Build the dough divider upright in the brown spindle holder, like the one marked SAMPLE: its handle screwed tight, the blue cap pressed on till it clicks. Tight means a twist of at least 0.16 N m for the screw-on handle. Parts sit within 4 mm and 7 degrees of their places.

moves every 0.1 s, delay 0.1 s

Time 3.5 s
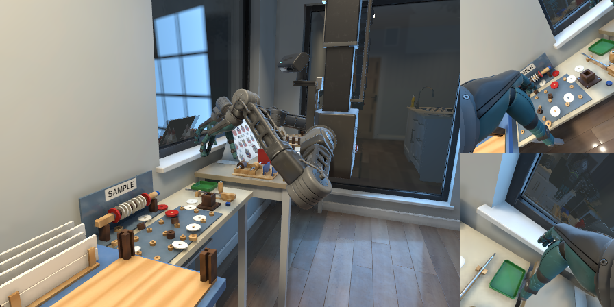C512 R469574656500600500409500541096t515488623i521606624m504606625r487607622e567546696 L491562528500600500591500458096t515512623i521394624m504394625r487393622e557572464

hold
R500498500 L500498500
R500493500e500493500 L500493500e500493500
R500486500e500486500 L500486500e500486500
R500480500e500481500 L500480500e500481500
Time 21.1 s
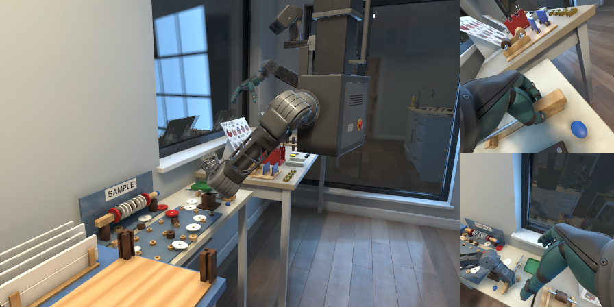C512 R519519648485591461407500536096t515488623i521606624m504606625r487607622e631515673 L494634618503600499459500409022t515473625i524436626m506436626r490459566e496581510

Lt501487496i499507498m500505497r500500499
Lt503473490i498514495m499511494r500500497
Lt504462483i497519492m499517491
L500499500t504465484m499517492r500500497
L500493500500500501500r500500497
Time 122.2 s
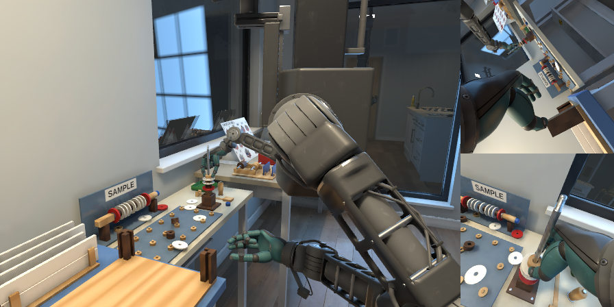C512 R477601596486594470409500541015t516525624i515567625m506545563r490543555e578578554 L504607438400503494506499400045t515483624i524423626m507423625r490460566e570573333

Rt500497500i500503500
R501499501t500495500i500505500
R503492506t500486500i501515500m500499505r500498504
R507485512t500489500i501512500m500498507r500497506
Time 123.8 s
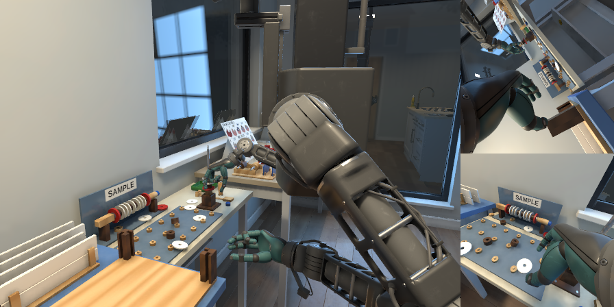C512 R483607560481591463405492529036t515511624i515582625m506543574r490541566e591585530 L504607438400503494506499400045t515483624i524423626m507423625r490460566e570573333

R482514452498497503500
R483515452498497503500
R482514453498496503500
R482514453498496503500e498503493
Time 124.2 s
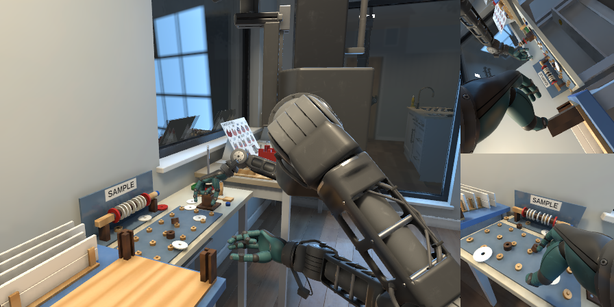C512 R475613539479589459404489525036t515511624i515582625m506543574r490541566e590588522 L504607438400503494506499400045t515483624i524423626m507423625r490460566e570573333

R482514453498497503500e498503494
R483515453498497503500e497503497
R483515452497497503500e494503498
R484514455498496503500e492505494
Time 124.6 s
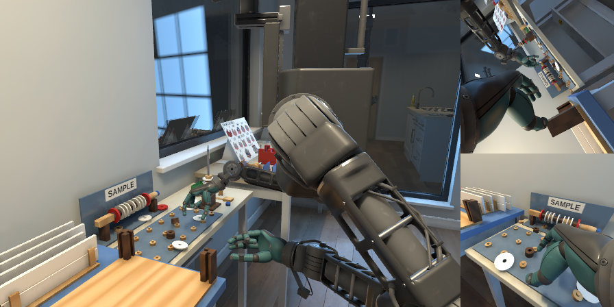C512 R466619519477587456403485520036t515511624i515582625m506543574r490541566e589590519 L504607438400503494506499400045t515483624i524423626m507423625r490460566e570573333

R486511464498497503500e492505497
R490507474e494502504
R496504487e497500506
R499501497500499500500e499500503
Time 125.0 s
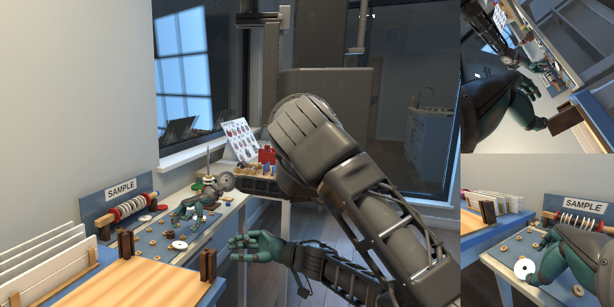C512 R460623505476585453403482517036t515511624i515582625m506543574r490541566e585592518 L504607438400503494506499400045t515483624i524423626m507423625r490460566e570573333

Re500500501
hold
R500501499
R497508494
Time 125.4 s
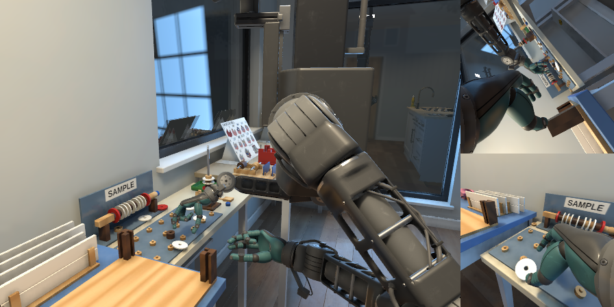C512 R460623505476585453403482517036t515511624i515582625m506543574r490541566e585592519 L504607438400503494506499400045t515483624i524423626m507423625r490460566e570573333

R494516488499500500500
R493519487
R495519490
R496515495
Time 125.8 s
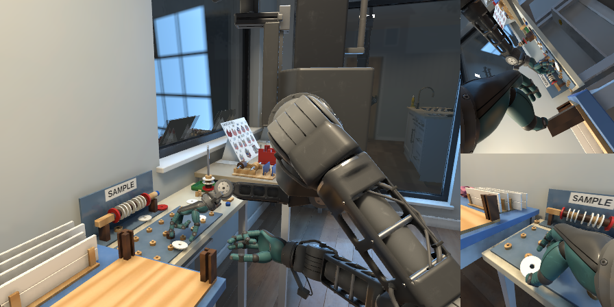C512 R458630500476584452403482517036t515511624i515582625m506543574r490541566e583593517 L504607438400503494506499400045t515483624i524423626m507423625r490460566e570573333

R498511498
R499506500
hold
R500500500
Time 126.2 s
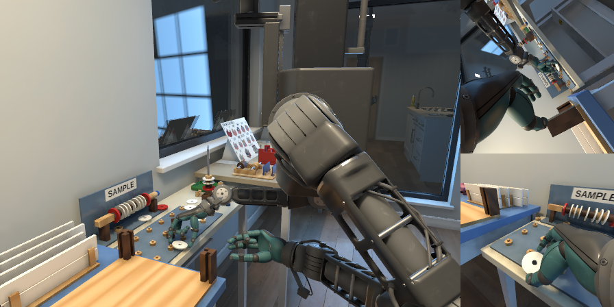C512 R457634499476584452403482517036t515511624i515582625m506543574r490541566e582594516 L504607438400503494506499400045t515483624i524423626m507423625r490460566e570573333

hold
Rt500505500i500495500
hold
Ri500495500
Rt500503500i501496500
Rt500507499i501493499m500500498r500500498
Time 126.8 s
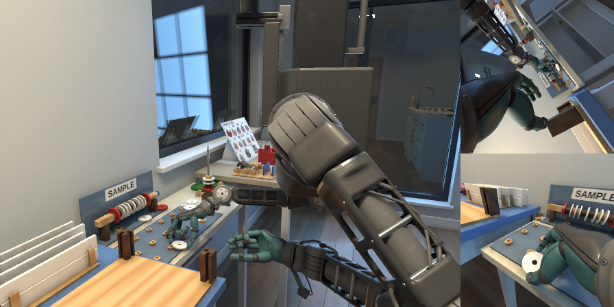C512 R457634499476584452403482517032t515514624i515579626m506543574r490541566e582594516 L504607438400503494506499400045t515483624i524423626m507423625r490460566e570573333

Rt500508499i501492499m500500497r500500497
hold
Rt500507499i500493499m500500498r500500498
Rt500509499i500492499m500500498r500500498
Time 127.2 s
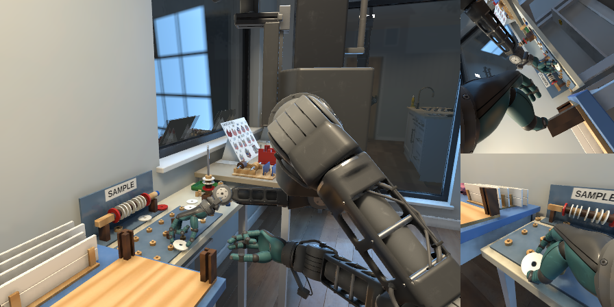C512 R457634499476584452403482517027t515517624i516575625m506543572r490541564e582594516 L504607438400503494506499400045t515483624i524423626m507423625r490460566e570573333

Rt500510499i500491499m500500497r500501498
Rt501512499i501489499r500501498
Rt501513498i501488498m500501498r500501498
Rt501515498i502486498m500501498
Rt501517497i502485497r500500498
Rt501518497i502484497m500500498
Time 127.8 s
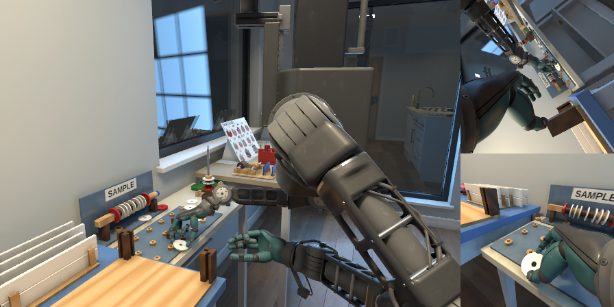C512 R457634499476584452403482517026t515518624i515574625m506544568r490542560e582594516 L504607438400503494506499400045t515483624i524423626m507423625r490460566e570573333

Rt501519496i501483496
Rt501517497i501485497m500500498r500501498
R500500500t501512498i500491498m500501498
R501495504m500501498r500501498
R503488510
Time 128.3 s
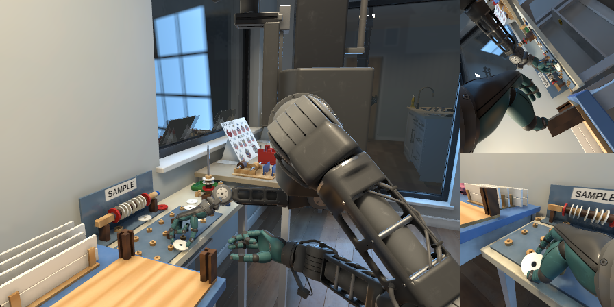C512 R457634499476584452403482517026t515518625i515574625m506544565r490543557e582594516 L504607438400503494506499400045t515483624i524423626m507423625r490460566e570573333

R505481523t501513498i501489499m500500499
R508477536t501515497i502487498
R511474543500501500500t501517496i502484497
R514473544500503499500t501512498i501490498m500500499r500500499e513487522
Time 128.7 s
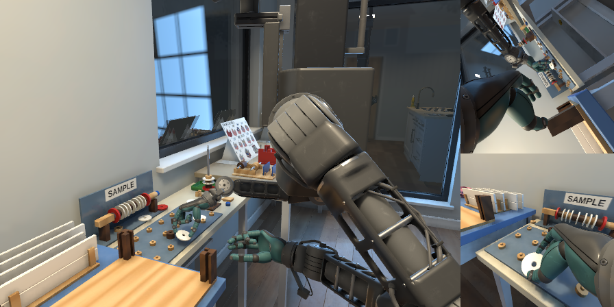C512 R459626509476585452403482517027t515518625i515574625m506545563r490543556e584591523 L504607438400503494506499400045t515483624i524423626m507423625r490460566e570573333

R516473543500503498500e513486518
R518473542500503497500t502513498i501489498
R518473543501503497500t502515498i501487498
R517473543501503498500t502518497i501485497
